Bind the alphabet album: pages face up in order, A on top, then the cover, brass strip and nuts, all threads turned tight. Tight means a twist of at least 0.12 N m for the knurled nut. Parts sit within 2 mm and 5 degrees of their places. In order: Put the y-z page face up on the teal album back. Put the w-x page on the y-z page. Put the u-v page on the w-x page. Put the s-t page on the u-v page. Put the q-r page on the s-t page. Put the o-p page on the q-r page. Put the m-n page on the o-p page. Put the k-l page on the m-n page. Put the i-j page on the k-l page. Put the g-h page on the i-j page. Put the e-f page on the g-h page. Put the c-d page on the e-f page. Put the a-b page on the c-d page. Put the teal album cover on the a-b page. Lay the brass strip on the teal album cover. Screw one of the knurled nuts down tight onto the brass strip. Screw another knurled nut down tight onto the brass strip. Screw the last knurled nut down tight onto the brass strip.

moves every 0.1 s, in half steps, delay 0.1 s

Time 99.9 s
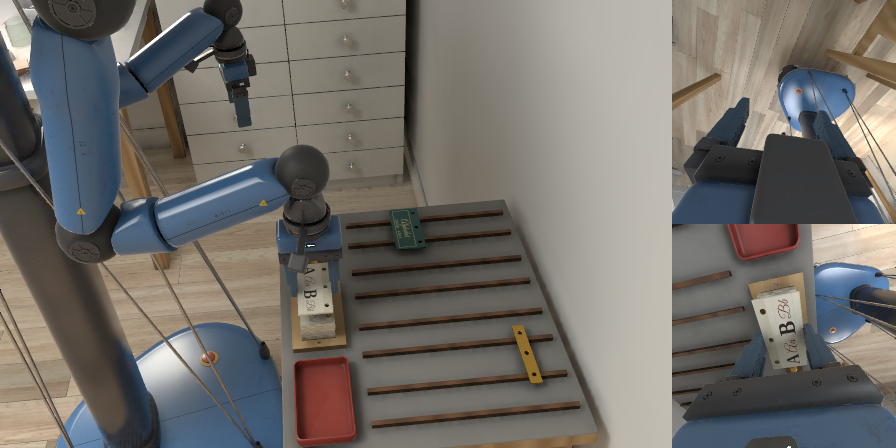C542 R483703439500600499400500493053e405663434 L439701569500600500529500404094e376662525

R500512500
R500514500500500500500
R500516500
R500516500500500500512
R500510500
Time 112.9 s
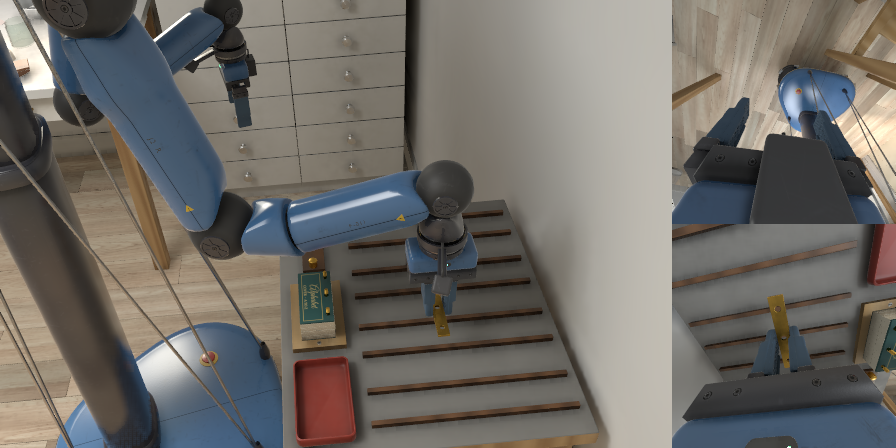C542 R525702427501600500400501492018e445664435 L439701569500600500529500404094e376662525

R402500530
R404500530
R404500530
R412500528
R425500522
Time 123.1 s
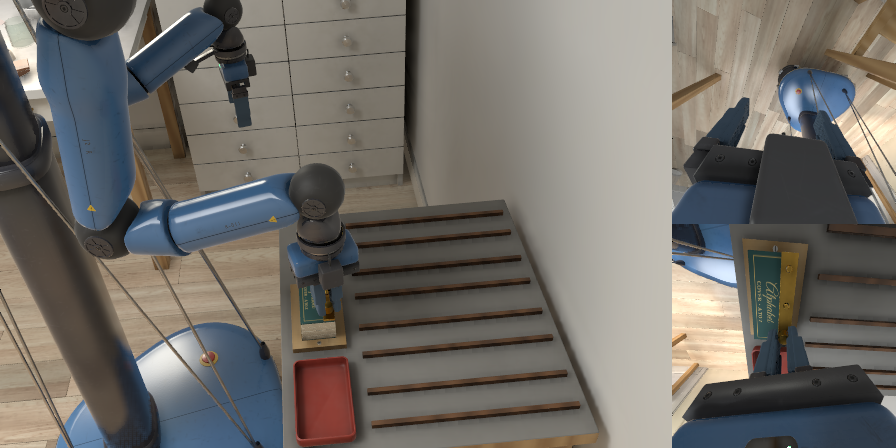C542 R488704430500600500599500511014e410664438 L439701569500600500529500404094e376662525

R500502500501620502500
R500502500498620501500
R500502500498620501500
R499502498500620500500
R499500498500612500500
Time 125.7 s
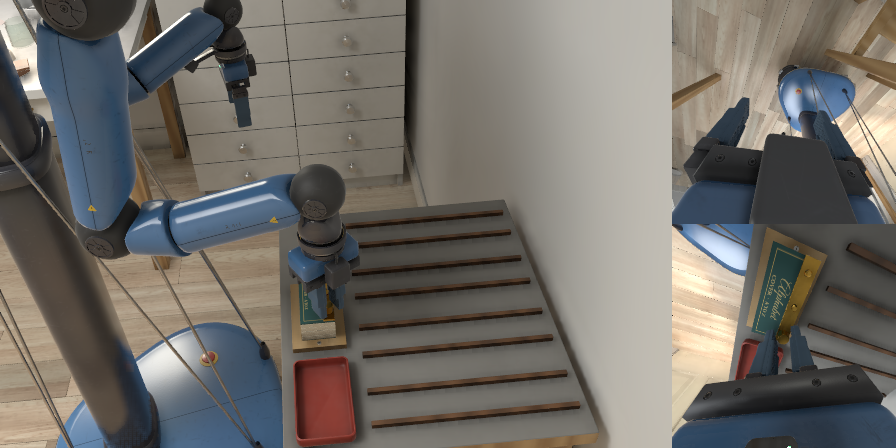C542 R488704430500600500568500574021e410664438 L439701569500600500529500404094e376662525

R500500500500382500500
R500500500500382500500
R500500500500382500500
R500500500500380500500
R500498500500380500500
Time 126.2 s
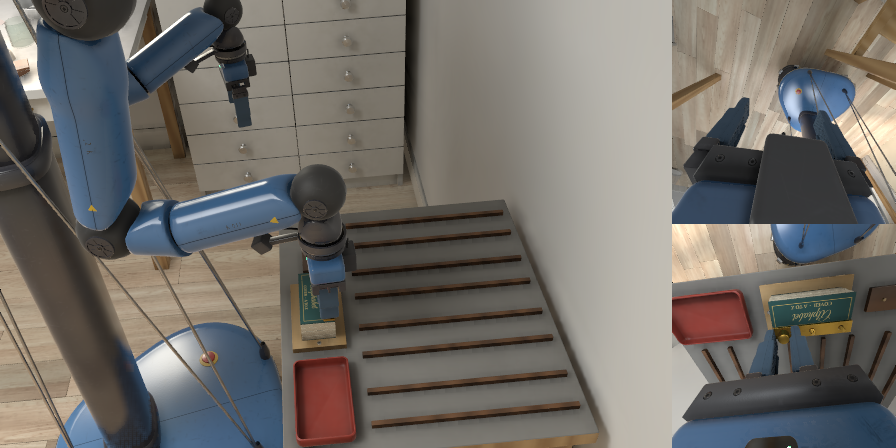C542 R488704430500600500463500593021e411664438 L439701569500600500529500404094e376662525

R500498500500382500500
R500500500500382500500
R498500501500382500500
R500500500500382500500
R499500498500382500500
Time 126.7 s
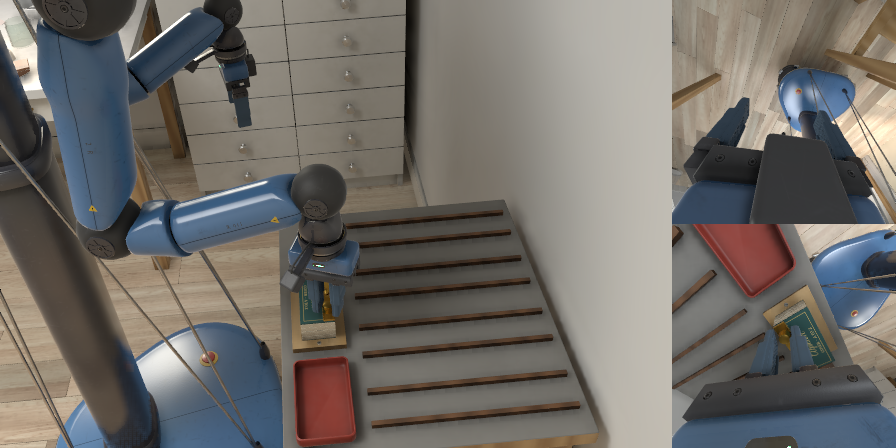C542 R488704430500600500400500507021e411664438 L439701569500600500529500404094e376662525

R499500498502382499500
R500500500502382499500
R500500500500382500500
R500498500500390500491
R500498500500430500500
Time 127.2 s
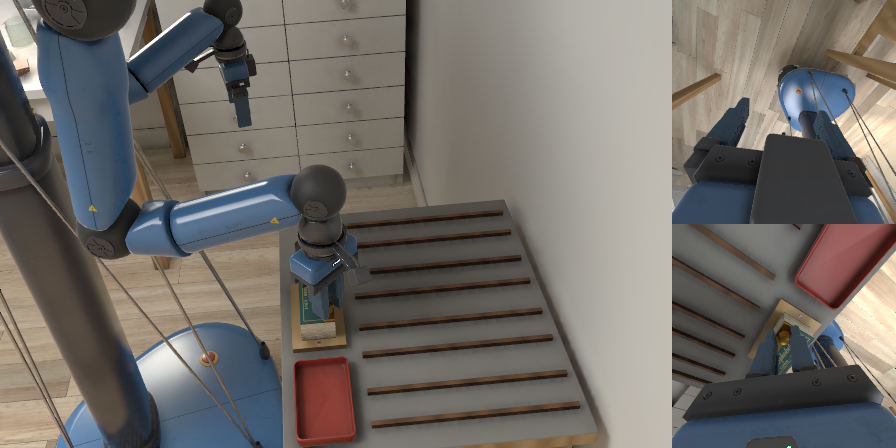C542 R488704430500600500449500414021e411664438 L439701569500600500529500404094e376662525

hold
R500500500500496500500
R498500501500508500500
R498500501500550500500
R500500500500594500500
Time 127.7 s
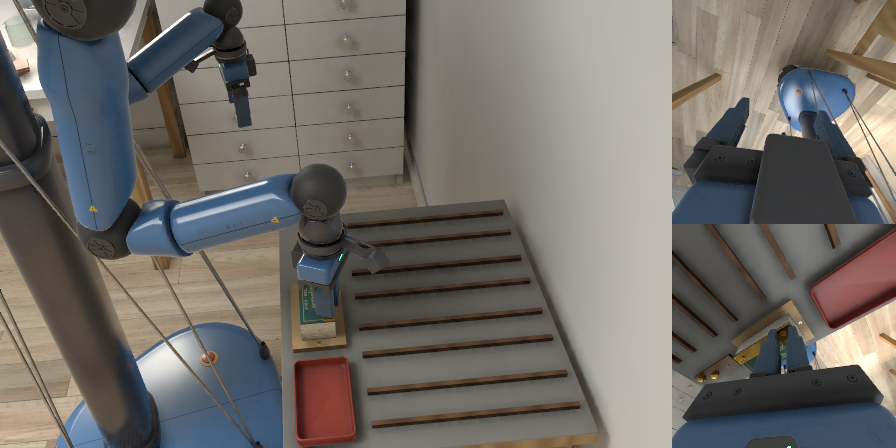C542 R488704430500600500461500408014e411664438 L439701569500600500529500404094e376662525

R500500500500614500500
R500500500500618500500
R501500502500620500500
R501500502498620501500
R500500500498618501500
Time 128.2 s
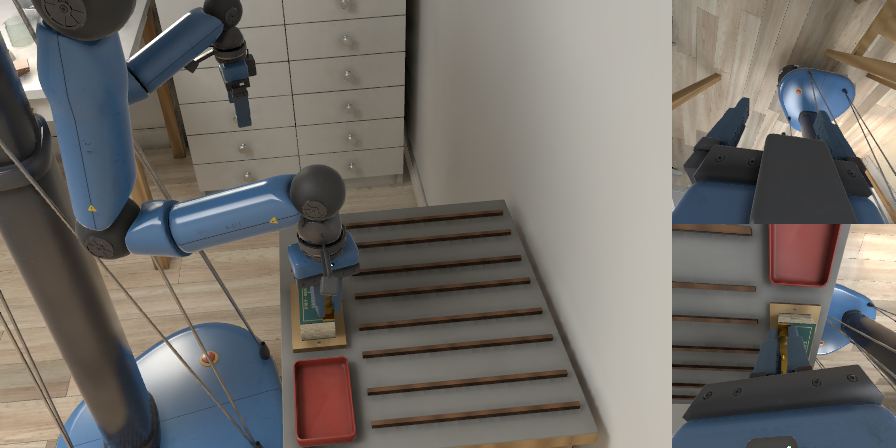C542 R488704430500600500400500491014e411664438 L439701569500600500529500404094e376662525

R500500500500618500500
R500500500500618500500
R500500500500618500500
R502500499500618500500
R502500499500618500500
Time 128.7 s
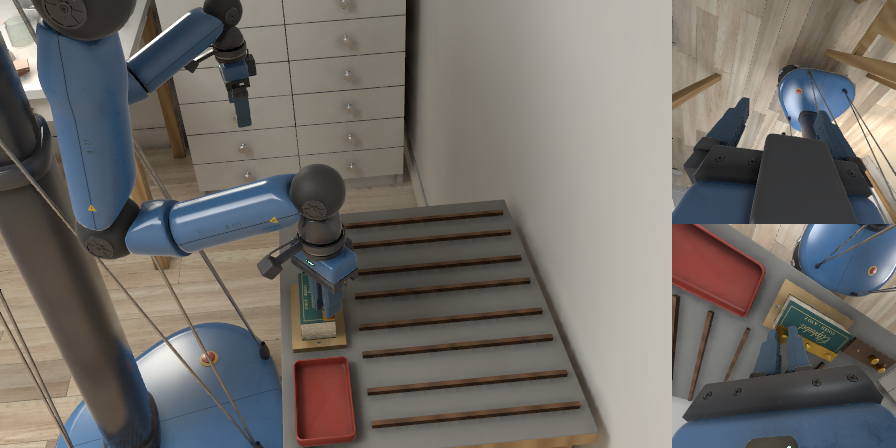C542 R488704430500600500448500585014e411664438 L439701569500600500529500404094e376662525

R502500499500620500500
R500500500498620501500
R500500500498618501500
R502500499500618500500
R502500499500618500500
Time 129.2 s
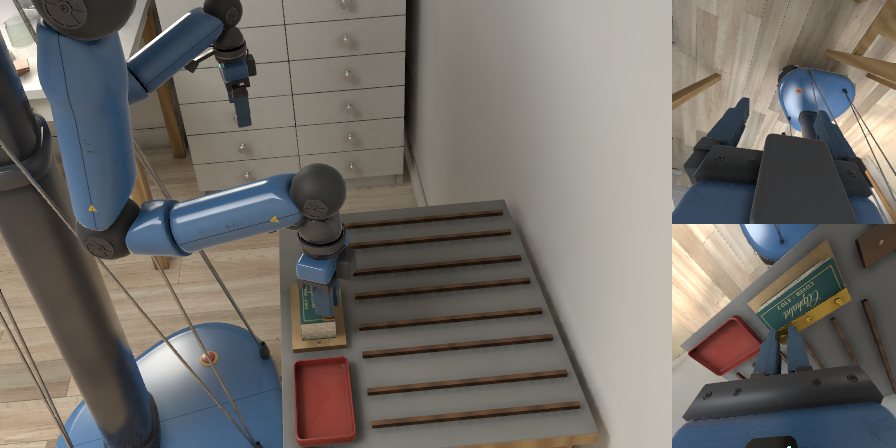C542 R488704430500600500554500584014e411664438 L439701569500600500529500404094e376662525

R499500498500618500500
R499500498499618498500
R500500500498618501500
R500500500498620501500
R500500500500618500500
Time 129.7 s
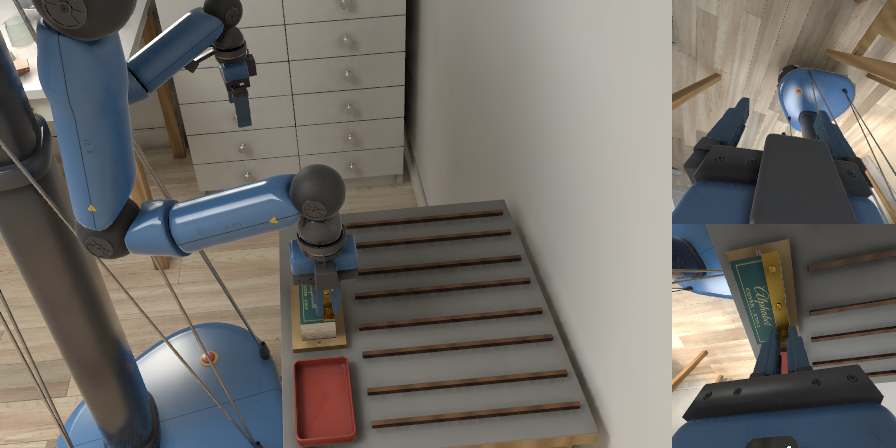C542 R488704430500600500599500488014e411664438 L439701569500600500529500404094e376662525

R500500500500618500500
R500500500500620500507
R500500500498620501500
R500500500498610501500
R500500500500568500500
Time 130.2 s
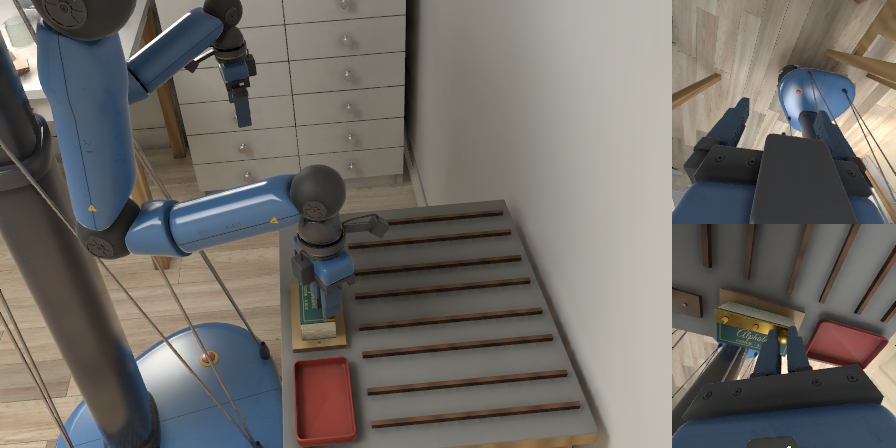C542 R488704430500600500533500405014e411664438 L439701569500600500529500404094e376662525

R500500500500524500500
hold
hold
hold
hold
R500500500500450500500
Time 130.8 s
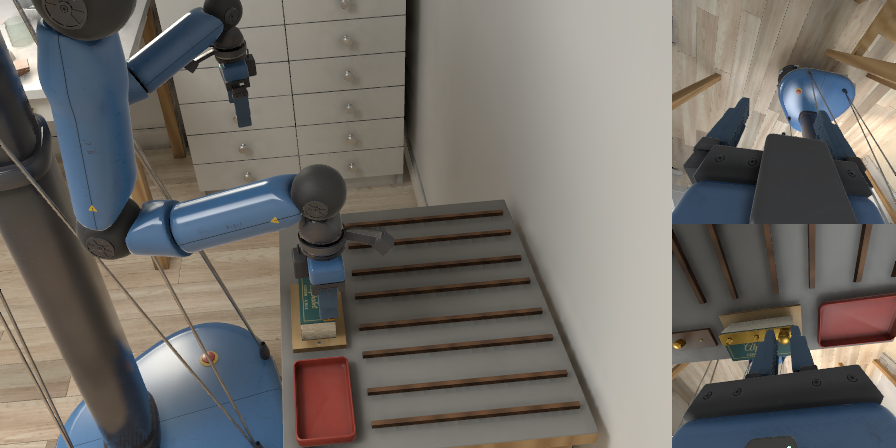C542 R488704430500600500513500401021e411664438 L439701569500600500529500404094e376662525

R500500500500400500500
R500500500502384499500
R500498500502382499500
R500498500500382500500
R500500500500382500500
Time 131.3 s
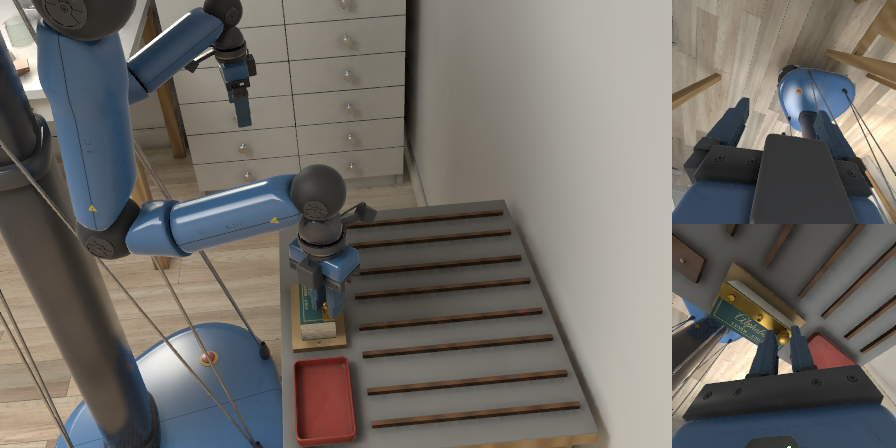C542 R488704430500600500592500461021e411664438 L439701569500600500529500404094e376662525

R500500500502382499500
R500500500502382499500
R500500500500382500500
R500500500500382500500
R500500500500380500500
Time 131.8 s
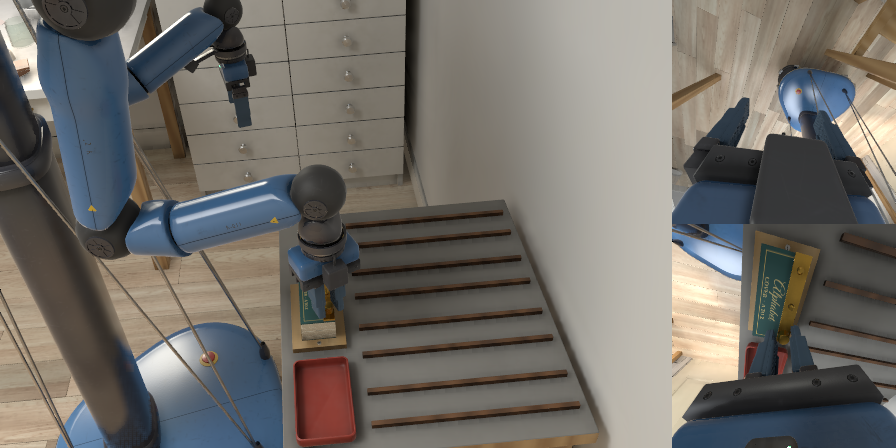C542 R488704430500600500576500566021e411664438 L439701569500600500529500404094e376662525

R500500500500382500500
R500498500500382500500
R500498500500382500500
R500500500500382500500
R500500500500382500500
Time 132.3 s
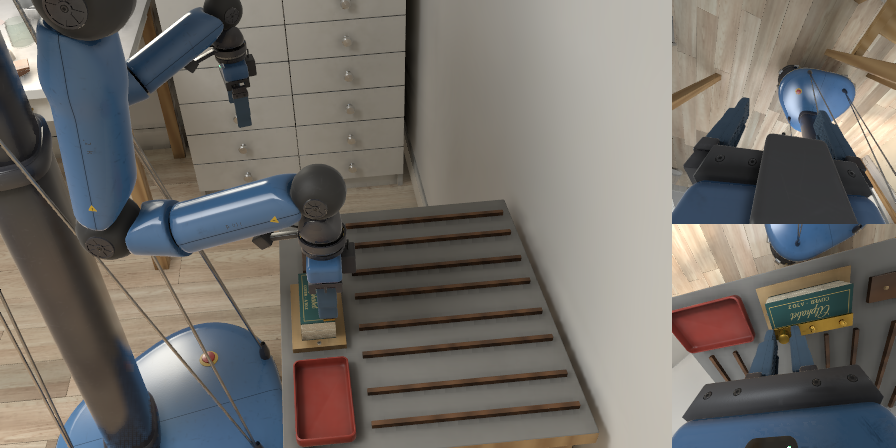C542 R488704430500600500474500597021e411664438 L439701569500600500529500404094e376662525

R500500500500382500500
R500500500500382500500
R498500499500380500500
R498500499500382500500
R500498500500382500500
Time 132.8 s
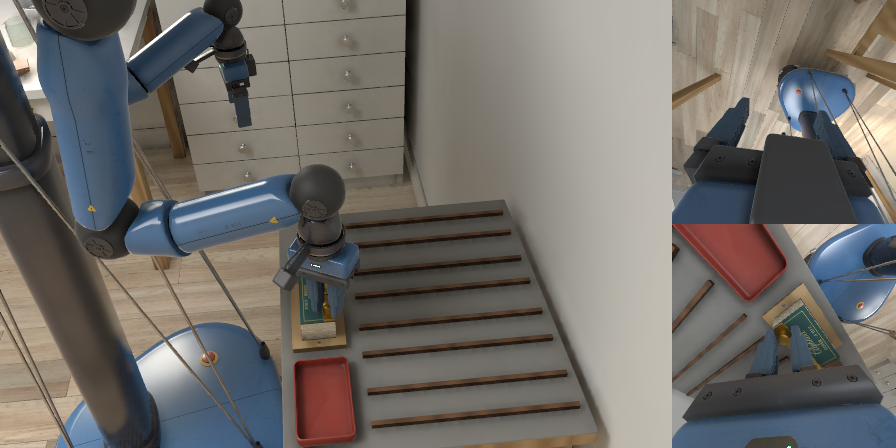C542 R488705430500600500402500519021e410664438 L439701569500600500529500404094e376662525

R502498499500382500500
R502500499500382500500
R500500500500382500500
R498500501500380500500
R498500501500388500491
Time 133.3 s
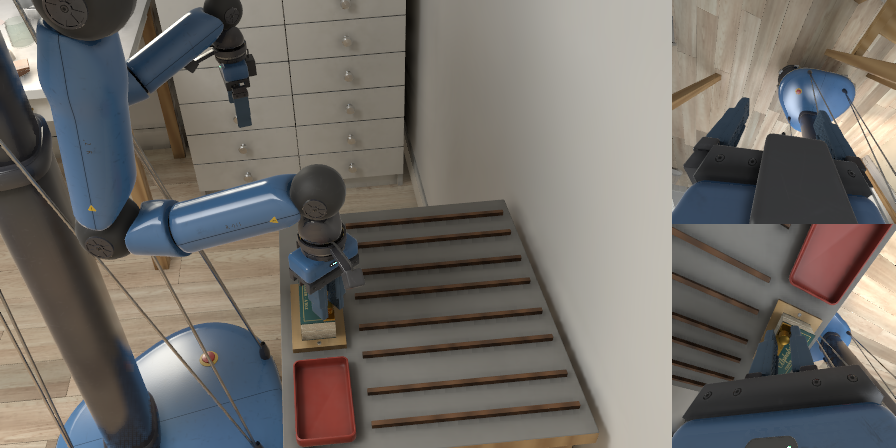C542 R488704430500600500440500420021e410664438 L439701569500600500529500404094e376662525

R500500500500432500500
R500500500500476500500
hold
hold
hold
R500498500500508500500
